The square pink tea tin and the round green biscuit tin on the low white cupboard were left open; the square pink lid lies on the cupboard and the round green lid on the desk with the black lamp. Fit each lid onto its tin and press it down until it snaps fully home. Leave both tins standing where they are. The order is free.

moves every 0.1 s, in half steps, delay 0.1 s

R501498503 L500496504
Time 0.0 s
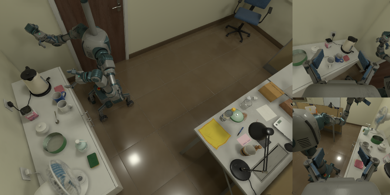C558 R315738517581522447447491416096e286791590 L382717410404529505497472596096e459775416

L494502508
L482510516499496497500
L460522531497494492500
L441536544497490488500
L431544553497488486500
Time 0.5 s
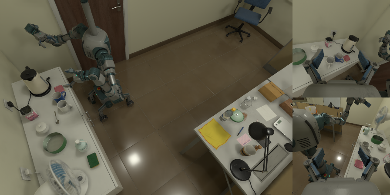C558 R315738517581522447447491416096e286791590 L377720413405532503494473596096e460775417

L425546557497488486500
L425546552497490488500e517440496
L432546545499490488500e482462486
L434546541499488488500e431494472
L425548542499488488500e388516466
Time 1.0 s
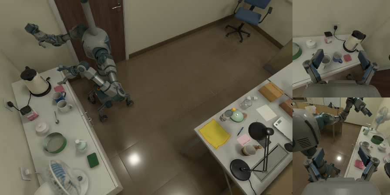C558 R316738517581522447447491416096e286791590 L356735428411545490479478595096e462763415

L418550543497488486500
L418554543496488485500
L422558544496488485500e381510492
L430564546498486484500e391508500
L441570546498486484500
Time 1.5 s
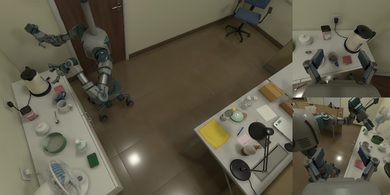C558 R315738517582522447447491416096e286791589 L336749438419555481467484593096e430767410

L450578550496486483500
L460584552496486483500
L469586552496486483500e430514520
L476588551497488486500e451492513
L483590545499490488500e463490510
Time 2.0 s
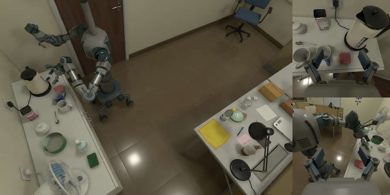C558 R315738517582522447447491416096e286791589 L323772452432566469453493588096e405772414

L489596541498492490500e467496510
L494596534499494493500e475514513
R502496501 L499586528501496494500e483532514
L500564520500498496500e488532512
L501538512
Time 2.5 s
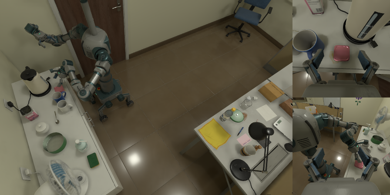C558 R315738518582522447447491416096e286791589 L320800463441571462446500584096e397773418

L501514507501500498500
L503502503
hold
hold
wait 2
L504494500
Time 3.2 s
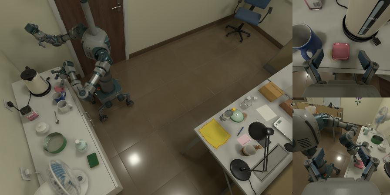C558 R315738518582522447447491416096e286791589 L320804464442572462446500584096e396776419

hold
hold
L497508497
L490524493
L482544486
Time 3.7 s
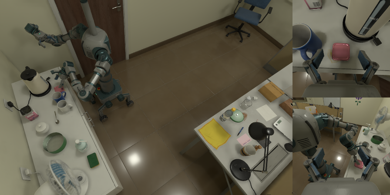C558 R315738518582522447447491416096e286791589 L319805463442572462446500584096e396776419

L477560483
L483556488
L492544494499502502500
L499532497
L503522499
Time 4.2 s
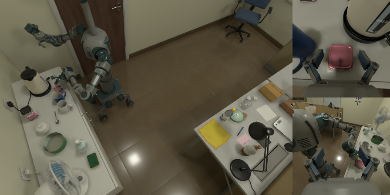C558 R315738518582522447447491416096e286791589 L314819460442572462446500584096e398783420

L502508501
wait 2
L504498502500500500460
L502498501500500500460
L502498501500500500460
hold
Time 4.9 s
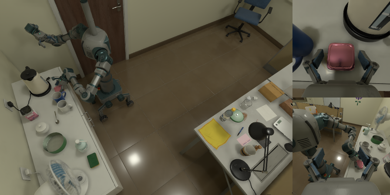C558 R315738518582522447447491416096e286791589 L314822460441572462446500584096e399785421

hold
L503496499
L503496499500500500460
L502496501500500500490
L502496501500500500490
L502498501500500500490
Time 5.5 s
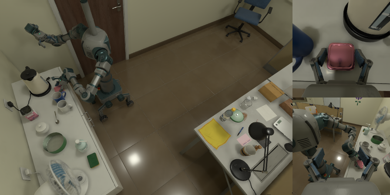C558 R315738518582522447447491416096e286791589 L314821460441572462446500584081e399785421

hold
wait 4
L503478499
L502458501e494476493
L502434501e488464493
L504416502e486460492
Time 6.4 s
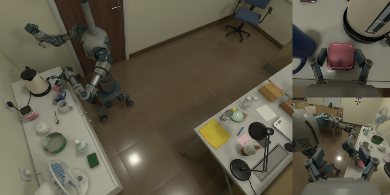C558 R315738518582522447447491416096e286791590 L314816460441572462446500584081e398782420

L504410502e484458493
L501408498500500500500e484454493
L501410483
L501416463
L499436432
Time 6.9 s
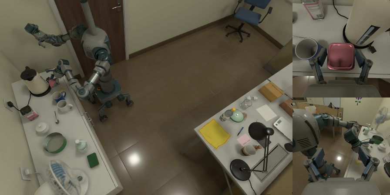C558 R315738518582522447447491416096e286791590 L314794459441572463446500584081e395770418

L498458410
L493478396502498501500
L486490391501496503500
L475496393499492502500
L465498400499486502500
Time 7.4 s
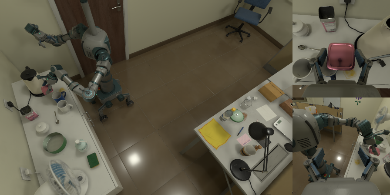C558 R315738518581522446447491416096e286791590 L310784431442572462444500583081e407765412

L456498406497484501500e478494506
L453498414497484501500e466492509
L462498438499486502500e467498510
L476498461499490502500e474502508
L488496482e485500504
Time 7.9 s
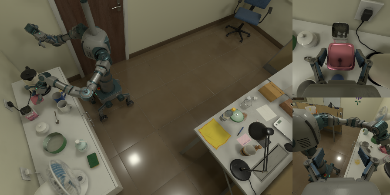C558 R315738517581522447447491416096e286791590 L299785410448573455434500575081e403763414

hold
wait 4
L501498503
hold
L503498503
hold
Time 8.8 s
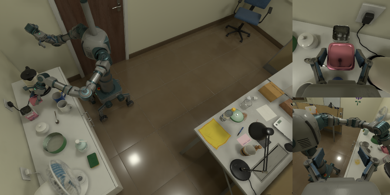C558 R315738518581522447447491416096e286791589 L297785408448572453433500574081e402763414

hold
hold
L494498493
L484500482503500499500
L469504467506500501500
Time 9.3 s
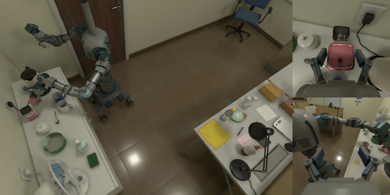C558 R315738518581522447447491416096e286791589 L297785407449572453433500574081e401763414

L455506454508502501500
L445508446511502500500
L443508440511502500500
L453514449508502501500
L464518462505502502500
